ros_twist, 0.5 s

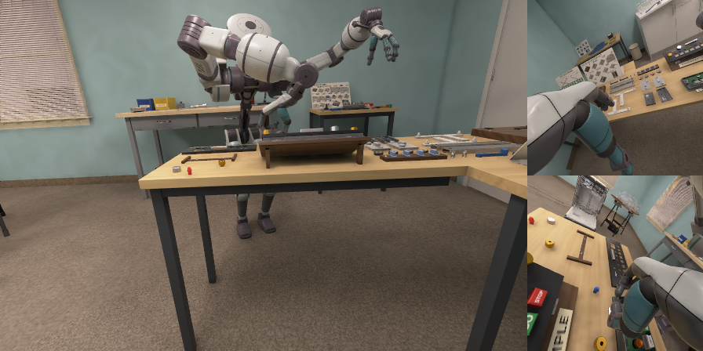R 713 -77 820, -4 -4 -100, -68 -73 5, 5, tips 24 40 133, 26 76 135, 9 55 93. L 520 572 1118, 0 -1 -100, -100 0 0, 119, tips 22 14 152, 30 -130 154, 6 -130 154. Base. Camera 1592 -393 969, -91 27 -31, 30 95 -5

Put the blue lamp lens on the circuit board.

right_twist: {linear: {x: 0.006, y: -0.071, z: -0.026}, angular: {x: 0.01, y: -0.01, z: -0.02}}
right_gripper: {position: 0.004}
right_thumb: {thumb_x: 0.000, thumb_y: 0.000, thumb_z: 0.000}
right_index: {index_x: 0.000, index_y: 0.000, index_z: 0.000}
right_middle: {middle_x: 0.000, middle_y: 0.000, middle_z: 0.000}
left_twist: {linear: {x: 0.000, y: 0.000, z: 0.000}, angular: {x: 0.00, y: 0.00, z: 0.00}}
left_gripper: {position: 0.119}
left_thumb: {thumb_x: 0.000, thumb_y: 0.000, thumb_z: 0.000}
left_index: {index_x: 0.000, index_y: 0.000, index_z: 0.000}
left_middle: {middle_x: 0.000, middle_y: 0.000, middle_z: 0.000}
cmd_vel: {linear: {x: 0.000, y: 0.000}, angular: {z: 0.000}}
